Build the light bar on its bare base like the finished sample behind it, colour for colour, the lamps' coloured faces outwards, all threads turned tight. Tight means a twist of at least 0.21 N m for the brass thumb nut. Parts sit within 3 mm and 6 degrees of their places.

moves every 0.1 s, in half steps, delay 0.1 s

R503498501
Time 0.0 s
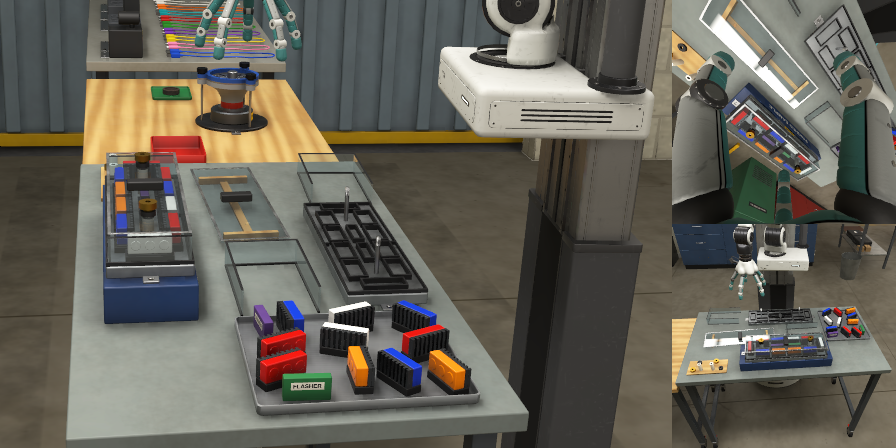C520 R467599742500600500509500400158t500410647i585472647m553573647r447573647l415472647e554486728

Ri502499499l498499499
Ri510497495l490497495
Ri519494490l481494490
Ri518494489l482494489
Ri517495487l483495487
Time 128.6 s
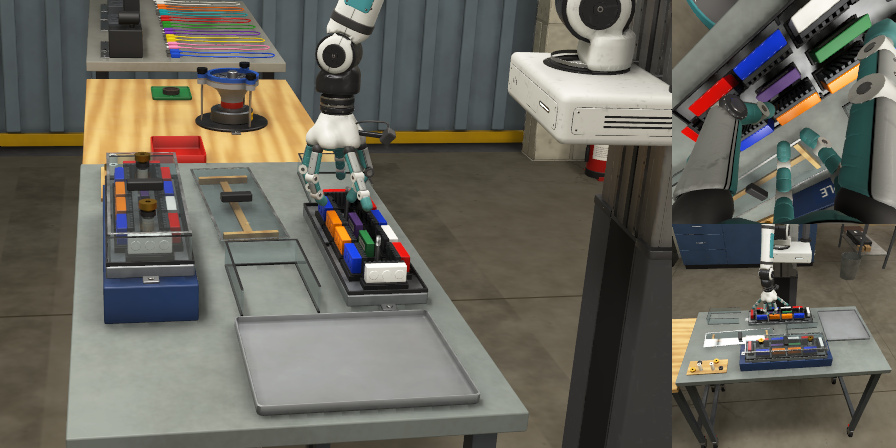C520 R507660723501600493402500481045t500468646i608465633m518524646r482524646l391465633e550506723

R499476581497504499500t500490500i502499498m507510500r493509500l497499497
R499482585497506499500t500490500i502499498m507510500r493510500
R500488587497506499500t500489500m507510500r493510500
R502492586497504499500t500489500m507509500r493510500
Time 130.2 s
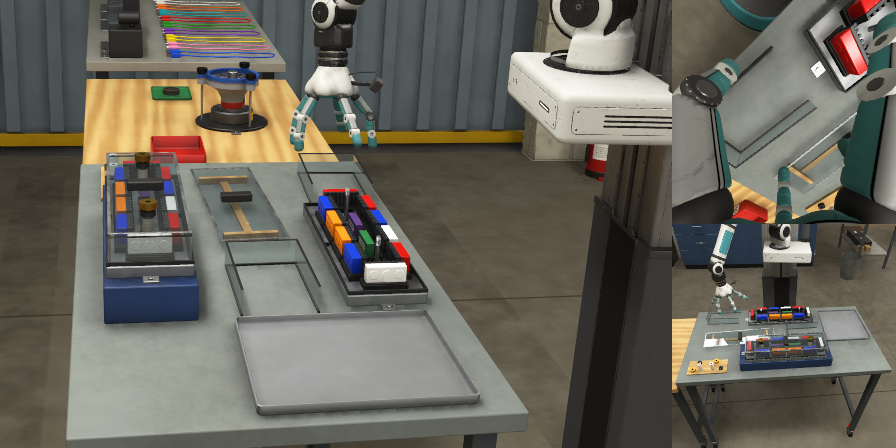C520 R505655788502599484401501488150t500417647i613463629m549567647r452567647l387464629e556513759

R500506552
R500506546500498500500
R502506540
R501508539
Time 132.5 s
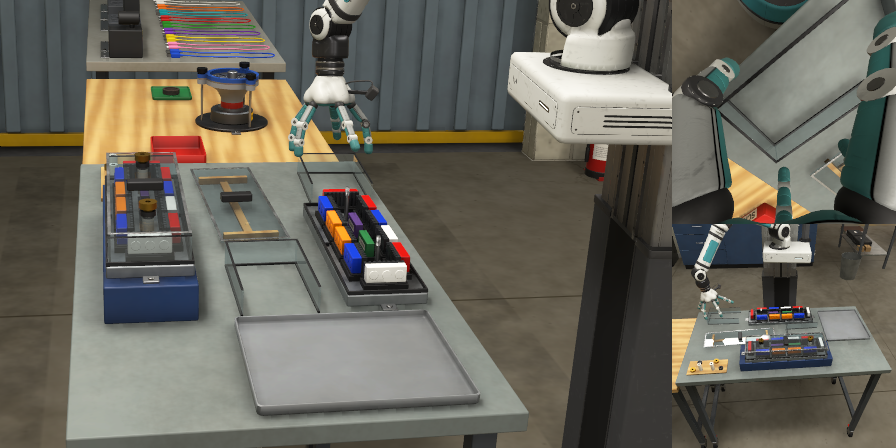C520 R505665811503598482401500486151t500416647i613463629m549568647r451567647l387464629e554530774

R503498497
hold
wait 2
R501508497
R500520496500498500500
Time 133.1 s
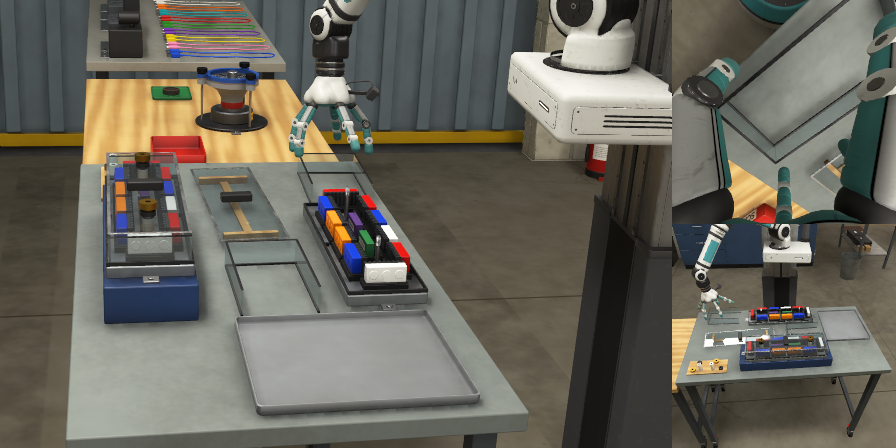C520 R505666811503598482401500486151t500416647i613463629m549568647r451567647l387464629e554530773

R500530496
R499534498
R502530499
R502520499
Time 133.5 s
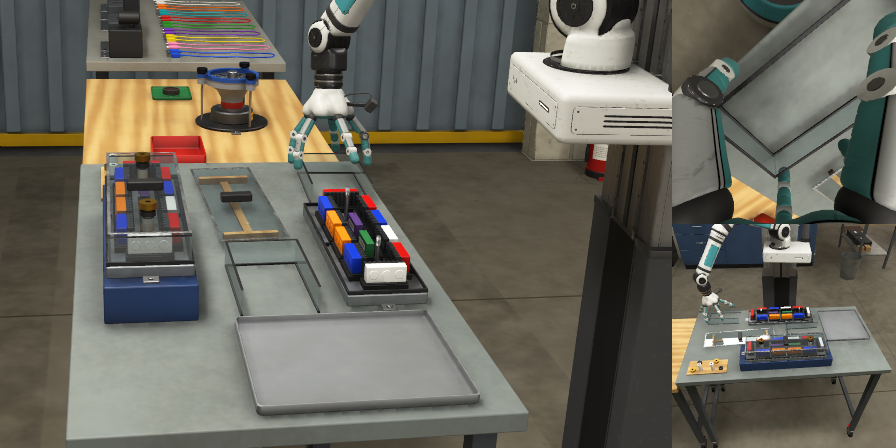C520 R505673810503598482401500485151t500416647i613463629m549568647r451567647l387464629e552534775

hold
hold
Rt500502500m500499500r501499500
Rt500506500m498496500r503496500
Rt500509500m496494500r505493500
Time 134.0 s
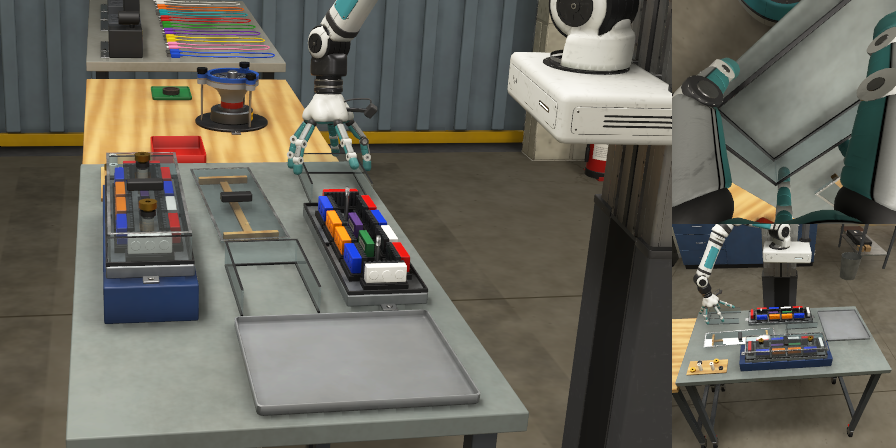C520 R505675810503598482401500485150t500417647i613463629m549567647r452567647l387464629e552536775

Rt500510500m494492500r503496500
Rt500506500m498497500r503496500
Rt500497500m500499500r501498500
Rt500504501i497501503m496494501r505493501l503501503
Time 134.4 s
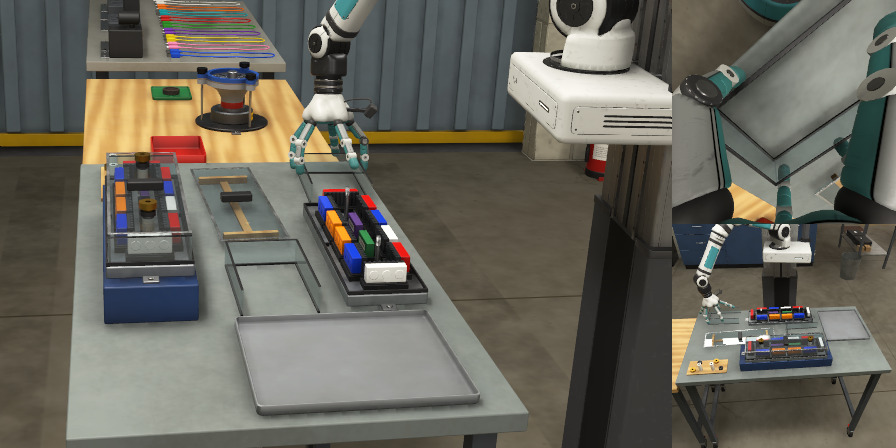C520 R505675810503598482401500485136t500425647i613463629m545562647r455562647l387464629e552536775

Rt500512502i494502505m492489502r508489502l506502505
Rt500516502i494502505m492489502r508488502l506502505
Rt500518501i494502505m492487501r509486501l506502505
Rt500518501i494502505l506502505
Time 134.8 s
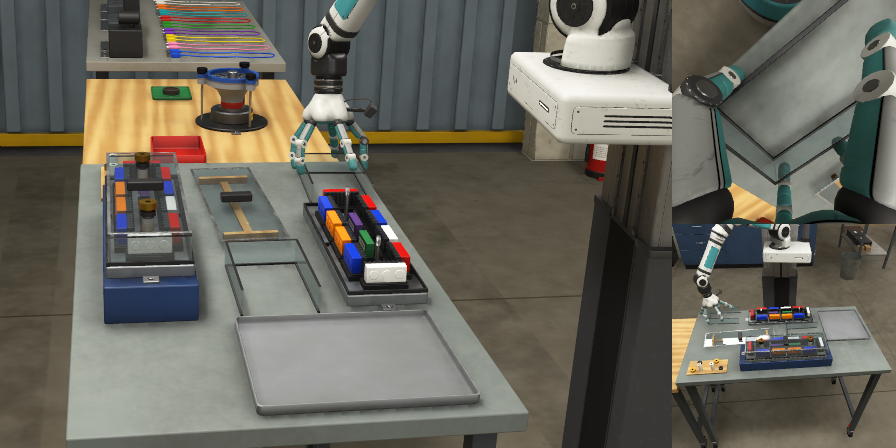C520 R505674810503598482401500485132t500424647i608465634m543560647r458559647l392465633e552536775

Ri494502505r508486500l506502504
Ri494502504l506502504
Ri494502504l507502504
R501484497t500517501m493487501r507486501l507502504
